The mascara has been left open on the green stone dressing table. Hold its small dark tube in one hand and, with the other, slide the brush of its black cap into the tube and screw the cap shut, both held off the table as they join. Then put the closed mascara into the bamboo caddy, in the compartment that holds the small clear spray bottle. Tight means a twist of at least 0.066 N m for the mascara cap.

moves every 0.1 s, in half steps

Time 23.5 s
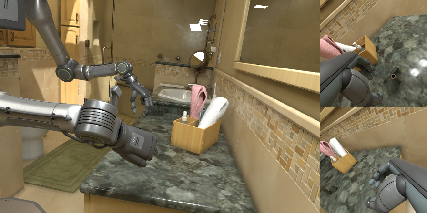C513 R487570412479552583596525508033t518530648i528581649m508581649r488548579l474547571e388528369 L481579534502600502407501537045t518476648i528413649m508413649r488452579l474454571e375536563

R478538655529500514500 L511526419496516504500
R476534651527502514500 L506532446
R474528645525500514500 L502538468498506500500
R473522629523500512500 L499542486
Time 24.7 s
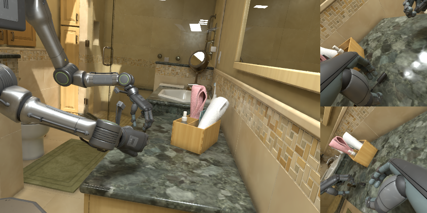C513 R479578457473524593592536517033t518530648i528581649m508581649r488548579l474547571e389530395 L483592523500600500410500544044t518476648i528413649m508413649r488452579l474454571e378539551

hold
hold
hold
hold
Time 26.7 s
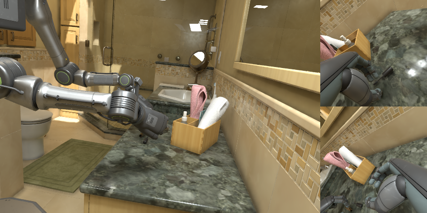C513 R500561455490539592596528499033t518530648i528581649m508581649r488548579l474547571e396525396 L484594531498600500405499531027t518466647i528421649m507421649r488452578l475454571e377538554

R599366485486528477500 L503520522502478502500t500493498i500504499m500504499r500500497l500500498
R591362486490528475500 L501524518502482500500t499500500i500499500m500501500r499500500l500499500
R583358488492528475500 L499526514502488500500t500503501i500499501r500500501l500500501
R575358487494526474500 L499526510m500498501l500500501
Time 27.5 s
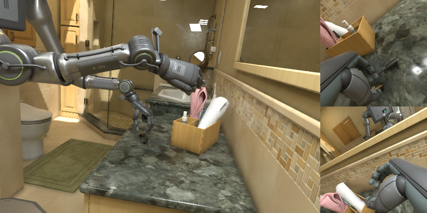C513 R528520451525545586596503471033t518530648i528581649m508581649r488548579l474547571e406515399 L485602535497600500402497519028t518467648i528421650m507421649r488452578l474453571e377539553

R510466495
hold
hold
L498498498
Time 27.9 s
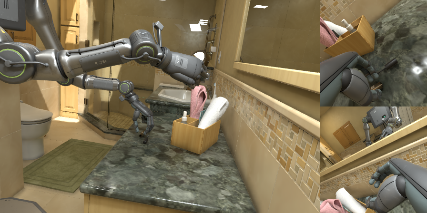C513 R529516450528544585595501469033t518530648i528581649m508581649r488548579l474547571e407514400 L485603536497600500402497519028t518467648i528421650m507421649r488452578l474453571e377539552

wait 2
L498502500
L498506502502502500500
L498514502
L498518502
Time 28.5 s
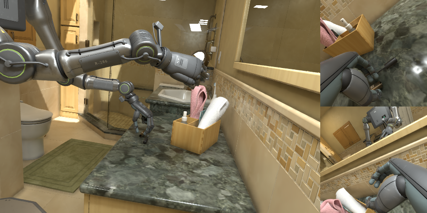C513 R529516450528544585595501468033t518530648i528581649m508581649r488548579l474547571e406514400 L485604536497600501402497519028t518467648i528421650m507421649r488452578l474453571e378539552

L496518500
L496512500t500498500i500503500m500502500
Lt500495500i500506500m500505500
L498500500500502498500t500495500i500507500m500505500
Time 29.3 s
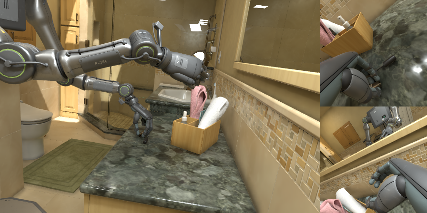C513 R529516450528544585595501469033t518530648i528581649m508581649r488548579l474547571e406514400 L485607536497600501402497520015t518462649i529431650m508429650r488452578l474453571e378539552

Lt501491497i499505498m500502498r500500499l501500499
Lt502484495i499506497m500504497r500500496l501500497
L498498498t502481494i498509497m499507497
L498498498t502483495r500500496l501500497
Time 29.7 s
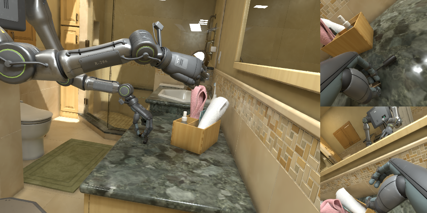C513 R529516450528544585595501469033t518530648i528581649m508581649r488548579l474547571e406514400 L485607536498600501402497519013t518461648i529431650m508429649r488452576l475453569e378539552

Lr500500497l501499497
Lm500507497r500500497
Lr500499497l500500497
Lr500499497l500500497
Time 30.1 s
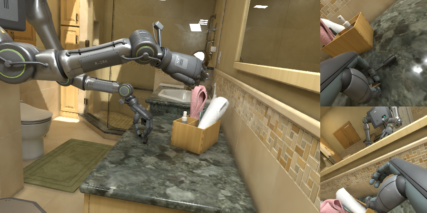C513 R529516450528544585595501469033t518530648i528581649m508581649r488548579l474547571e406514400 L485607536498600501402498519013t518461648i528431650m507429649r489452572l475452565e378539552

L498496498
L498492498r499499497l500499498
L500478496
L502460494498498500500
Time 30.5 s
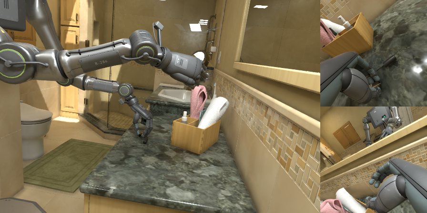C513 R529516450528544585595501469033t518530648i528581649m508581649r488548579l474547571e406514400 L485607536497600501402497519013t518461648i528431650m507429649r488451568l475452562e378539552

L517436481492490495500r500498499l500499499
L537418460483480491500
L556406438473468486500
L567400422465460484500
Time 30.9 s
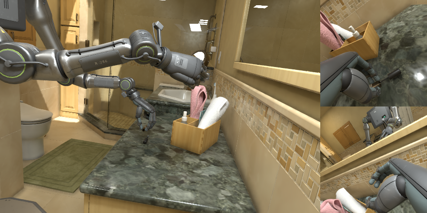C513 R529516450528544585595500469033t518530648i528581649m508581649r488548579l474547571e406514400 L489597532501600495401501513013t518461648i528431650m507429649r488449567l474451561e379539551

L572398413459456481500
L574396411455456481500
L572394411451458481500
R496496500 L572392413449458481500
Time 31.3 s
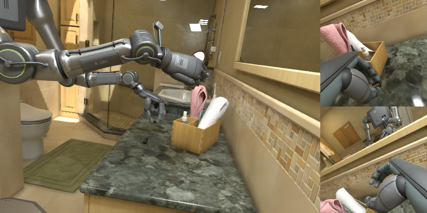C513 R529516450528544585595501468033t518530648i528581649m508581649r488548579l474547571e406514400 L503579516516594472402512484013t518461648i528431650m507429649r488449567l474451561e384539545

L568390412447460480500
L564388414445462480500
L560386416443464480500
L556384418441466480500
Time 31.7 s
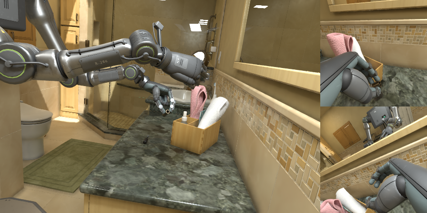C513 R529516450528544585595501469033t518530648i528581649m508581649r488548579l474547571e406514400 L515561501534580450410514459013t518461648i528431650m507429649r488449567l474451561e390538536

L550384419439468480500
L545380421439470480500
L541380423437474482500
L537380424435476482500
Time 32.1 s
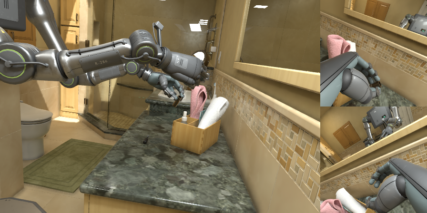C513 R529516450528544585595501469033t518530648i528581649m508581649r488548579l474547571e406514400 L524541488552555435419506441013t518461648i528431650m507429649r488449567l474451561e394537527

L531380426435480484500
L525380429433482483500
L521380431433484483500
L515382433433486483500
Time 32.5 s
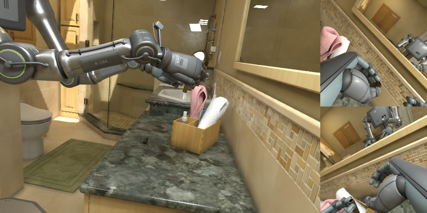C513 R529516450528544585595501468033t518530648i528581649m508581649r488548579l474547571e406514400 L530523478562528427426492434013t518461648i528431650m507429649r488449567l474451561e398535518

L510388435435490484500
L504402438439494486500
L499420448449496489500
L497442456458498491500
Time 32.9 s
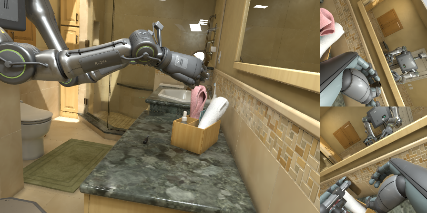C513 R529516450528544585595501468033t518530648i528581649m508581649r488548579l474547571e406514400 L532503466567492427428473437013t518461648i528431650m507429649r488449567l474451561e400533509

L494462468470498494500
L493482478480500495500
L495494486
Lt503483495i498510496r500499499
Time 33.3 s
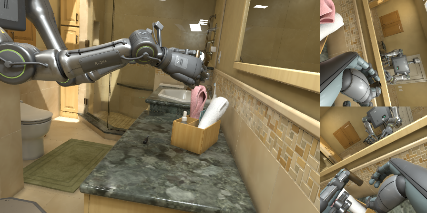C513 R529516450528544585595501468033t518530648i528581649m508581649r488548579l474547571e406514400 L532498462567480429427466440013t518461648i528431650m507429649r488449567l474451561e400533504

L496498498
hold
hold
hold
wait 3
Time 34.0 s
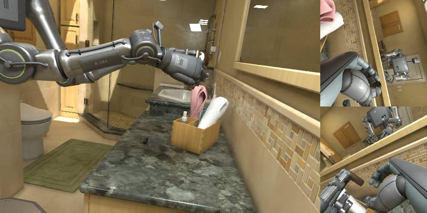C513 R529516450528544585595501468033t518530648i528581649m508581649r488548579l474547571e406514400 L532498461567480429427466441012t518461648i528431649m507430649r488448567l474451561e400533504

L494508500496500504500t504478492i498512496m499509496
L492520495494502506500t504477492
L489538489491502507500
L487550483493502508500i497513495m500510496
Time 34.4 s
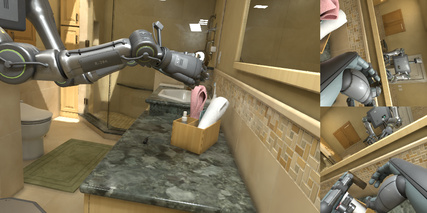C513 R529516450528544585595501468033t518530648i528581649m508581649r488548579l474547571e406514400 L531502461567479429428462442012t518460648i529431650m507430649r488448567l474451561e398533503

L487552479
L489546479
L493532484
Rt500502500i500498500m500498500 L495522490
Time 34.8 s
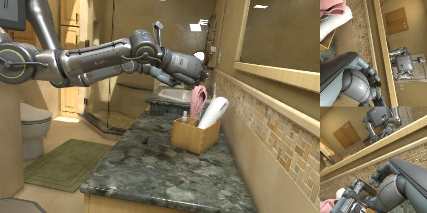C513 R529516450528544585595501468033t518530648i528581649m508581649r488548579l474547571e406514400 L530509458568480429428460443012t519460648i528431650m508430649r488448567l474451561e395535501

Rt500505500i500495500m500495500
R498498500500502502500t500505500i500495500
R498498500500500500500t500505500i500495500m500495500
Rt500504500i500495500m500495500
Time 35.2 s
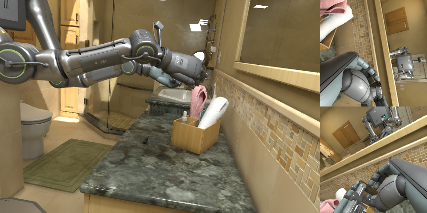C513 R530516450528544585595501468021t518536648i528575649m508575649r488548579l474547571e406514400 L529510457567480429428460443012t519460648i528431650m508430649r488448567l474451561e395535500

Rt500504500i500495500m500495500
Rt500504500i500495500m500495500
R496496500t499500500i500494500m500495500
Rt500504499i500497499m500498499 L496498500
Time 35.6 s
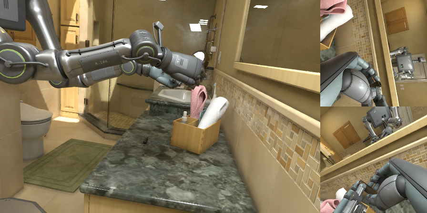C513 R530516450528544585595501468016t518536649i529570650m508570650r488548579l474547571e407514400 L529510457567480429428460443012t519460648i528431650m508430649r488448567l474451561e395535500

Rt501514496i499494498m499496498r500500497l501500498
Rt502523493i498491496m499493496l501501497
Rt502524492i498489496m499490496r500500496
Rt503524492i498488496m500489495r500500497l501501497
Rr500500497l501501497
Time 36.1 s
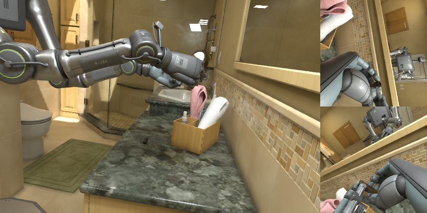C513 R529516450528544585595501469013t518540648i529570649m508570649r488548574l475548567e406514400 L529510457567480429428460443012t519460648i528431650m508430649r488448567l474451561e395535500

Rr500500497
Rr500501497l500500497 Lt501488497i499507498m499505498
L498498500500500498500t500501500i500501500m500501500
Rr500501497l500500497 Li500499500m500499500
L498498500500500500500
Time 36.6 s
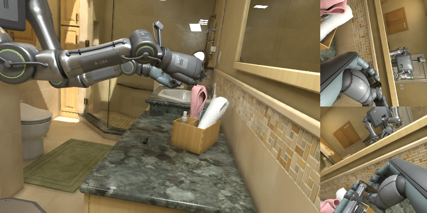C513 R529516450528544585595501469013t518540648i529570649m508570649r488549570l475548563e406514400 L529510457567479429428461443015t519463648i528430650m508429649r488448567l474451561e395535500

Rr500501497l500501498 L496498502
L492498505
L485500515t500503500i500497500m500497500
Rr499501498l500501499 L474504530t500507500i500490500m500492500r500501502l501502502
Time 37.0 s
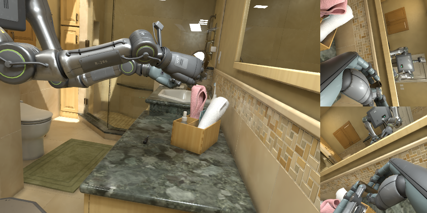C513 R529516450528544585595501469013t518539648i529570649m508570649r488550568l474549561e406514400 L529511458567480429428460443017t519463648i528429650m508428649r488448567l474451561e394535501

L467518546512500503500t500510500i500488499m500489500r500503507l500501504
L464540556532502506500t499510500i500488499m500489500r500502504l500501504
L466562558549504509500t499507500m500492500r500503505l501501506
L470576554561508510500t500503500r500502504l501501505
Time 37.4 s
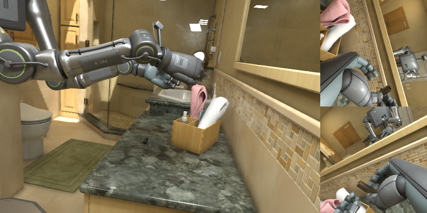C513 R529516450528544585595501469012t518539648i529570649m508570649r488551566l474550560e406514400 L524515465568488427429464440040t518473648i528416649m508416649r488451572l474452565e389539507

L475584546565512510500t500501500r500502504l501501505
L479584543567514513500l500500502
L479588541567516513500r500500502l500500501
L477586541567518513500
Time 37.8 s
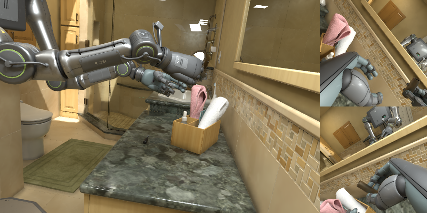C513 R529516450528544585595501468012t518539648i529570649m508570649r488551566l474550560e406514400 L520532473562524425426485434044t518475648i528414649m508413649r489454577l475453570e386541514

L475586540567520515500r500499501
L473586542565522514500r500499501
L471584544565524514500
L469584546563526514500
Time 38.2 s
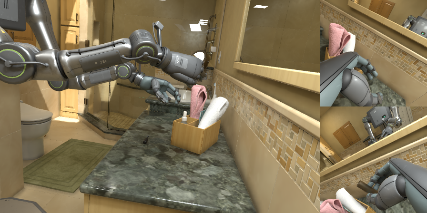C513 R529516450528544585595501468012t518539648i529570649m508570649r488551566l474550560e406514400 L516546479552551431420500440044t518475648i528414649m508413649r489453578l475453570e385541520

L469582548563528516500
L467580550561530516500
L464580554561534518500
L460578555559536518500
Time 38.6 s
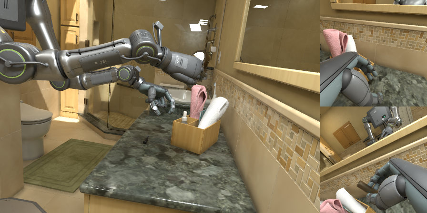C513 R529516450528544585595501468012t518539648i529570649m508570649r488551566l474550560e406514400 L510563489534579450410512458044t518475648i528414649m508413649r489452578l475453570e385541525

L458576557557536518500
L456576561557538518500
L456576561555540520500
Rt504524492r500501500 L454574565553542520500
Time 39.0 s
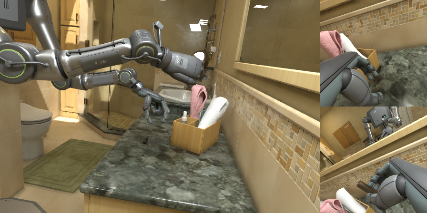C513 R529516451528544585595501468012t518539648i529570649m508570649r488551566l474550560e406514400 L502577500516595472402512482044t518475648i528414649m508413649r489452578l475453570e384541530

L453574567551542521500
L451578567549544521500
L458580557541538519500
L469582540527526514500
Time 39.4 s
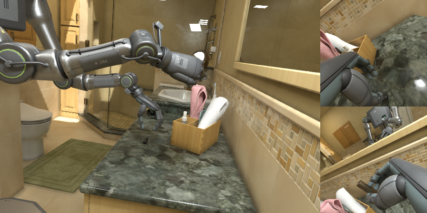C513 R529516451528544585595501468012t519540648i529570649m508570649r488551566l474550560e406514400 L494590512501600497400501507044t518475648i528414649m508413649r489452578l475453570e384541535

L480574523516514507500
L489560509
L494544504
L496526500
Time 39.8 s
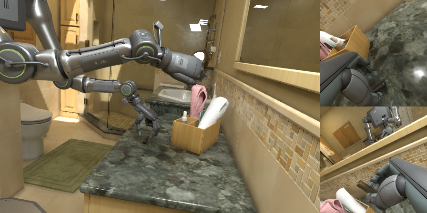C513 R529516451528544585595501468012t519540648i529570649m508570649r488551566l474550560e406514400 L492601516498600504401497513044t518475648i528414649m508413649r489452578l475453570e384541534

L498514500
hold
hold
hold
hold
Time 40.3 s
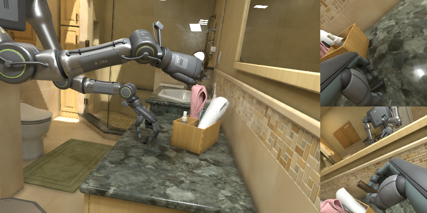C513 R529516451528544585595501468012t519540648i529570649m508570649r488551566l474550560e407514400 L492603516498600504401497513044t518475648i528414649m508413649r489452578l475453570e384541534

Rt504524491i497488495m499491496
L498496498
L498496496
hold
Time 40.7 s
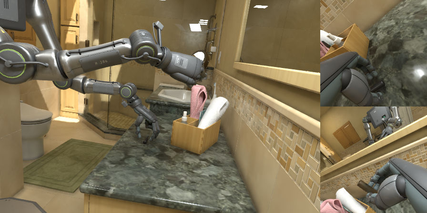C513 R529516451528544585595501468012t519540648i528570649m508570649r488551566l474550560e407514400 L492603516498600504401497513044t518475648i528414649m508413649r489452578l475453570e384541534

hold
hold
L498502500500502500500t500498500i500501500m500502500
L498508500t500494500i500504500m500505500
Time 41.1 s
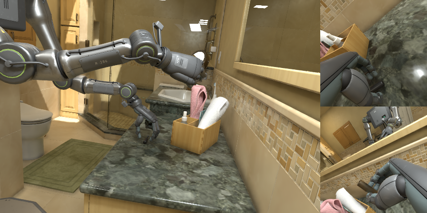C513 R529516450528544585595501468012t519540648i528570649m508570649r488551566l474550560e407514400 L492604515498600504401497514042t518474648i528414649m508414649r489452578l475453570e384541534

L498516502m500505500
L498520500t500496500i500504500m500505500
L498518500i500500501m500501499
L498512498t500494499i500502500m500503499r500499499l500500499
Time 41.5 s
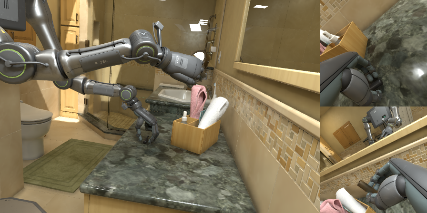C513 R529516451528544585595501468012t519540648i528570649m508570649r488551566l474550560e407514400 L492607516498600504401497514033t518469648i528417649m508419649r489452578l475453570e384541534

Rt502523492 L498506500500502498500t500498500m500503500r500500501l500500501
Lt500496500i500506500m500504501
Lt500497500m500504500
L498498500500500500500t500496500i500505500m500505500
